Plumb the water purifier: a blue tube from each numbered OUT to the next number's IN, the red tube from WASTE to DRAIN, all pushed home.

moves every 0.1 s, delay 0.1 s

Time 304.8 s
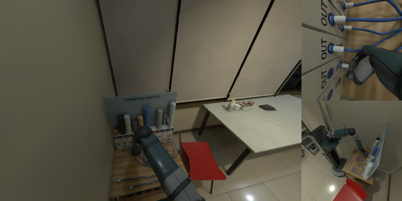C532 R450736398427541555549587499000t518536605i519551607m506545563e490609339

R498500499
hold
Rt501513493i503486490
R497500500
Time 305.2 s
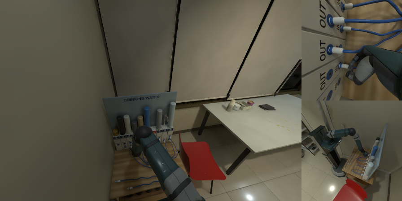C532 R450736396427540555549587500000t518535606i519550608m506545563e490609338

Ri503486489
Rt501510495i502492493m500500502
R499499500t500501498i500504497m500500504
Rt500496501i499512499m500499510
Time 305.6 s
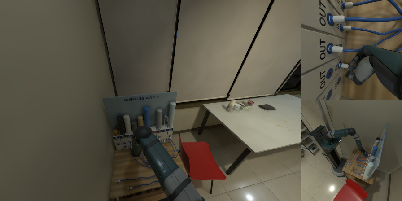C532 R450736396427540555548587500000t518535606i519551608m506545563e490609337

R501500500t500494501i499513500
R501500500t500494501i498513501m500500507
Rt500497500i499508501m500500504
Ri499506500m500500504
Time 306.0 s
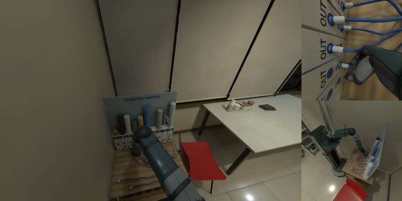C532 R450736396427540555549587500007t518530607i518562607m506543572e490608338

hold
Rt500501500
R500502499i499503501
R501499497
R502494494
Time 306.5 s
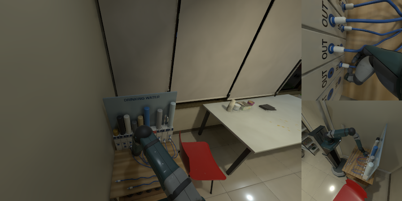C532 R450736396427541555549587500009t518530606i518565607m506543576e490608338

R503486490500499500500m499501500
R501478487i500499500
R491471487500497500500i500498500m500500498
R483465488500495499500i500497500
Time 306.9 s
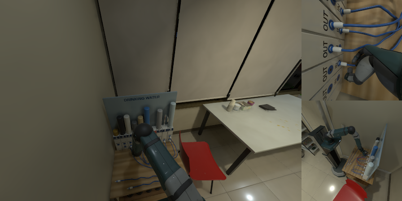C532 R451730392427541554549587500010t518530606i517568608m506544576e491602336

R488458485500490495500i500497500
R501456483501485491500
R513467484502477485500
R521483487501469479500
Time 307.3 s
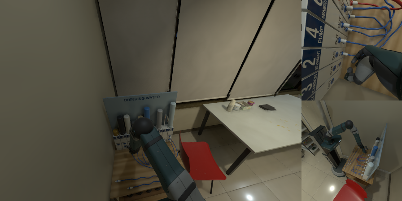C532 R448713386423546544554584508009t518530606i517565608m506543574e492585329

R524491490500464477500
R525492491498462478500
R525491490497462480500
R524491490496461483500
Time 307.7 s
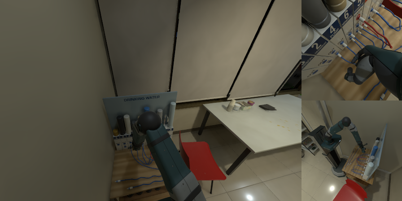C532 R458708379428570506566564539008t518530606i517565608m506543574e499576327

R524492491494460484500
R524492491493459486500
R524492491492459488500
R524492491491459490500
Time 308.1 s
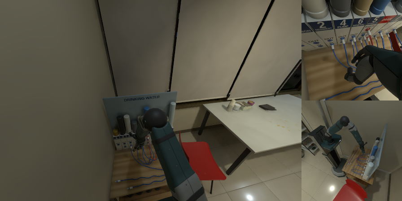C532 R469705374456582464547555569008t518530606i517565608m506543574e504572328

R523493491490459492500
R523493491488459494500
R522493491488459496500
R522493490487458499500
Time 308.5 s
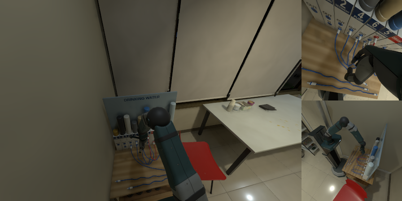C532 R481702369496578437508563577008t518530606i517565608m506543574e508573330

R522494490486459501500
R522495490486459502500
R522497491485460504500
R522499490484460506500
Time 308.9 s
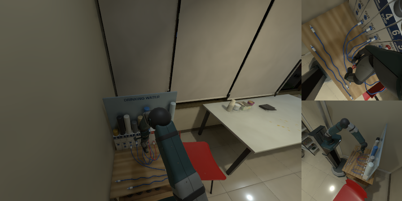C532 R492699364537565434465576555008t518530606i517565608m506543574e509575332

R522504490484461508500
R521508490483462510500
R520512489482462511500
R519516489482463513500
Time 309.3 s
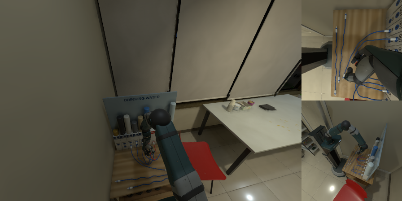C532 R503700361565557450437578507008t518530606i517565608m506543574e509580336

R518520490482464515500
R518523491481465517500
R518524491481466518500
R517525491481468520500
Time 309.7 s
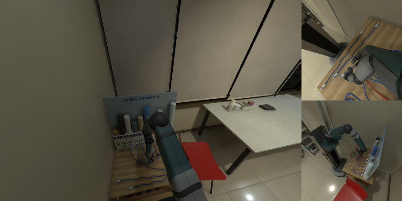C532 R512708357574562472434557452008t518530606i517565608m506543574e510589341

R516523491482472520500
R514521492483476519500
R512517494486481517500
R509515495488485515500
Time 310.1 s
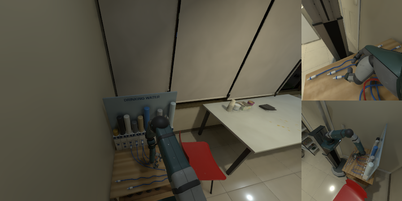C532 R519719354563576482451521416008t518530606i517565608m506543574e512599345

R507511497491489511500
R504508497494493507500
R501504499498496504500
R500501499
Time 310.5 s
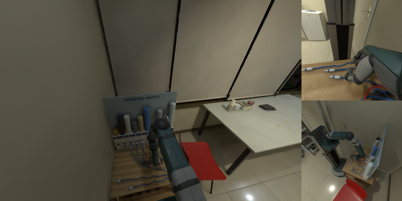C532 R521724352552583481464501407008t518530606i517565608m506543574e514605347

R500499500500500500500
R500500500
R501501500
R503506500500501500500
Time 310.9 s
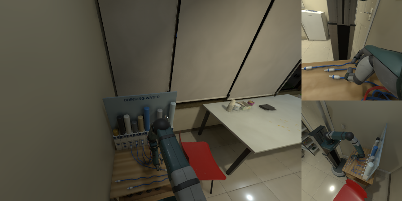C532 R521724352551584481466500406008t518530606i517565608m506543574e514605348

R506513500500502500500
R508518501500503500500
R510521501500503500500
R510523500500503500500
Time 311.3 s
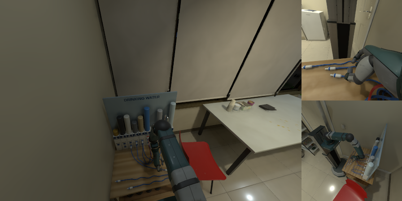C532 R524729352551584480463500407008t518530606i517565608m506543574e516610349

R511524500500504500500
R510523501
R507520501501502500500
R504516500501502500500
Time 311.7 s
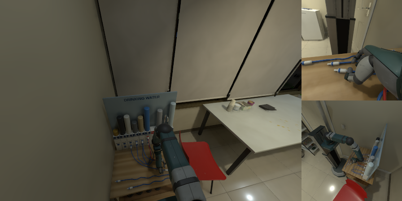C532 R528739352550584477458500409008t518530606i517565608m506543574e520619351

R502513500
R501510500
R500507500
Ri500499500
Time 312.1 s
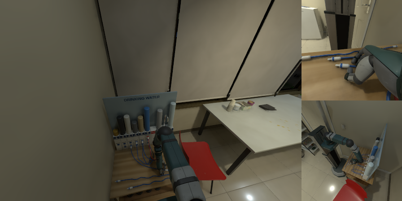C532 R530745353549584477457500410008t518530606i517565608m506543574e521625351

Rt500502499i501497499m500500499
Rt500507497i501492497m500500497
Rt501511495i502488495
Rt500509497i501491497m500500497
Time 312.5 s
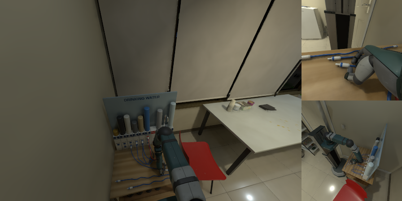C532 R530746353549584477457500410005t518532605i518562606m506543573e521625351

Rt500503500i500498500m500500497
Rt499494503i499503503m500500503
Rt499500501i500497501m500500502
Rt500506498i501492498m500500499
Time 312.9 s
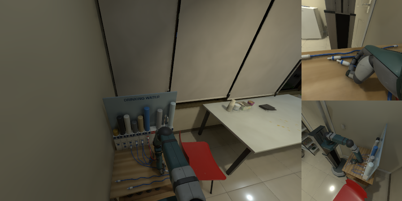C532 R529746353549584477457500410000t519538603i519556605m506543570e521625351

Rt501510496i502490496m500500497
R500500500t501511495i502490495m500500497
R500495500i502489495m500500497
R500487499500501499500i501490495m500500497
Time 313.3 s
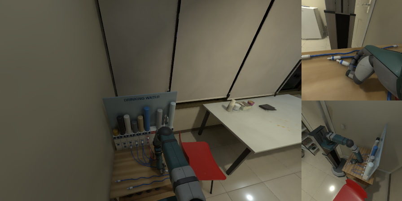C532 R529746353549584477457500410000t519538605i520554606m506543569e521625351

R499479498501502497500t500507497i501493497m500500497
R495472497504505493500t500505498i501495498m500500497
R490466493509511486500t500506497i501494497m500500497
R483462488514517479500t500508496i501492496m500501498
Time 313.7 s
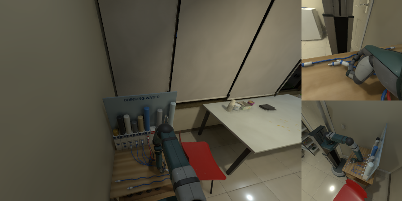C532 R529739352551583477455503411000t519538606i519554607m506543566e520616351

R476460483518522476500t500510495i501491495m500501498
R471461481520526475500t501511494i502490494
R467465482522529476500t501513493i502489493m500501499
R463474483522530479500t501514492i503487492
